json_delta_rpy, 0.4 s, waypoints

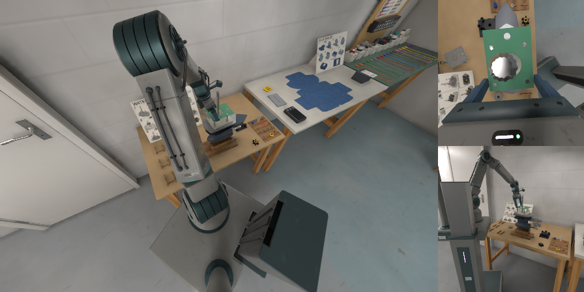R 302 -411 325, -16 -23 -96, -86 52 2, 99. Base. Head -59 55. Camera -40 88 871, 30 -49 -82, -86 -51 0

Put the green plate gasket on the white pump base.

{"arm": {"position": {"x": 0.3, "y": -0.1, "z": -5.6}, "rotation": {"roll": -0.2, "pitch": 0.1, "yaw": 0.1}, "grip": 0.87}}
